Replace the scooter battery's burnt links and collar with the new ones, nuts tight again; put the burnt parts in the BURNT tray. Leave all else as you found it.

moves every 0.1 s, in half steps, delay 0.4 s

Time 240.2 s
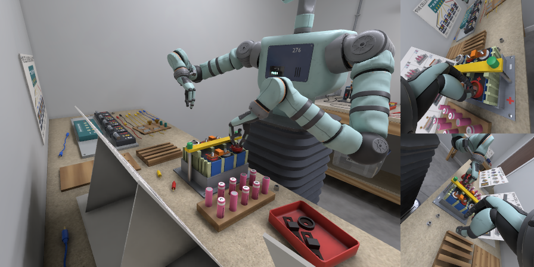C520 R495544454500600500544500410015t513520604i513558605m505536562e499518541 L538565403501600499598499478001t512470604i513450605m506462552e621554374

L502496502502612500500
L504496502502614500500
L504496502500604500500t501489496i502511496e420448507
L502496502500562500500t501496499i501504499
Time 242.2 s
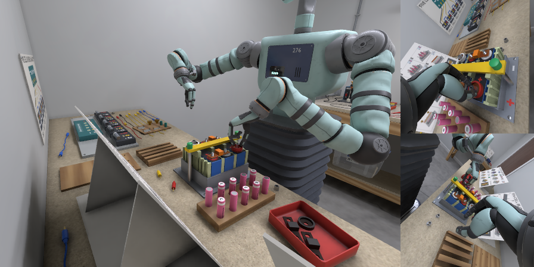C520 R495544453500600500544500410015t513520604i513558605m505536562e499518541 L538564403500600501600500504004t513473605i513448605m506464562e620556377

L504500500498590498500t502483494i503513495e508458434
L502498500500610500500i502514495m500500497
L502498500502614500500i501515494m500500497e478456451
L502498500502614500500
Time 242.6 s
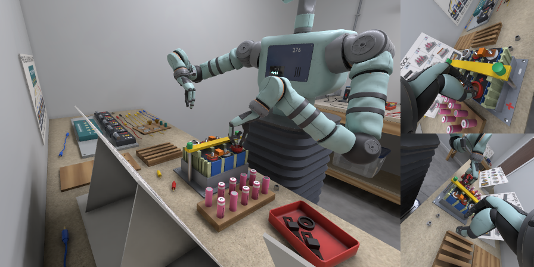C520 R495544453500600500544500410015t513520604i513558605m505536562e499518541 L538564403500600500599500511002t513472605i513450605m506463562e620557379

L500498502502614500500m500500497e441458476
L502496502502612500500
L502496502500612500500e420454495
L502498502500612500500m500500498
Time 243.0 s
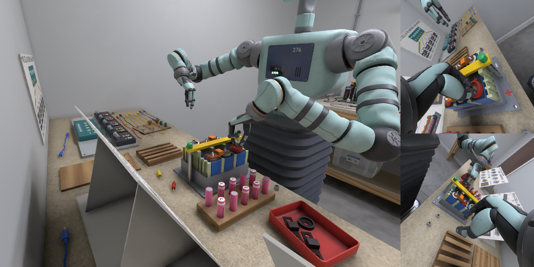C520 R495544453500600500544500410015t513520604i513558605m505536562e499518541 L538565403500600499579499439001t513470604i513450605m506463558e619547366

L502498502500604500500t501488496i502511496
L502496502500564500500t500496499i501504499m500500499
L504496502500512500500t500501500i500499500m500500501
L504498500498454500500t499501500i500498500e532526499
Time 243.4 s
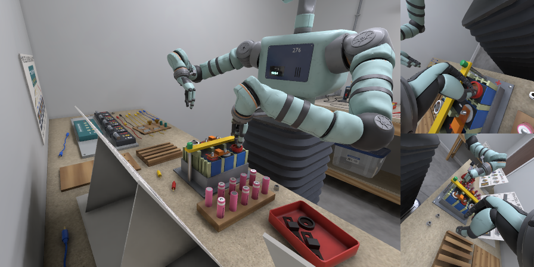C520 R495544453500600500544500410015t513520604i513558605m505536562e499518541 L538565403500600500505500400001t513470604i513450605m506463556e604537362

L504498500498408500500t499501500i499498500
L504496498500390500500t500501500i500497500e580552497
L504496498500388500500t500502499
L504498500500388500500e574544509
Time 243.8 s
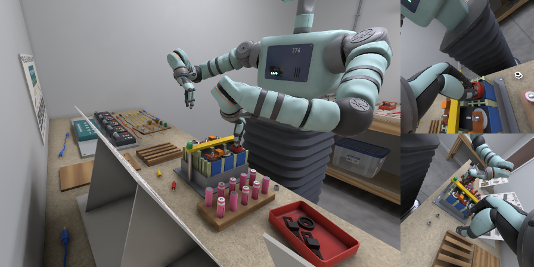C520 R494544454500600500544500410015t513520604i513558605m505536562e499518541 L538565403500600500458500409003t514472605i513450605m506463554e594530363

L502498500500388502500
L502498500500390502500t500502500m500500503e549540528
L502498500500390500500t499498500i499501500m499500507e530544541
L502498500500388500500t500497501i500503501
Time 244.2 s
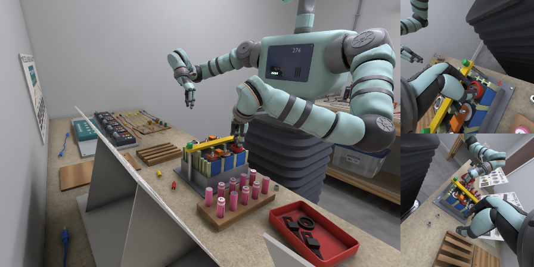C520 R495544453500600500544500410015t513520604i513558605m505536562e499518541 L538564403501600499534499406006t513474605i513447605m506463555e610540362

L502498500498396502500t500496500e492544562
L502498500498438502500t500496500i501505500
Lt500497499i500504499
L502500500498498498500t500491498i501510497m500500499
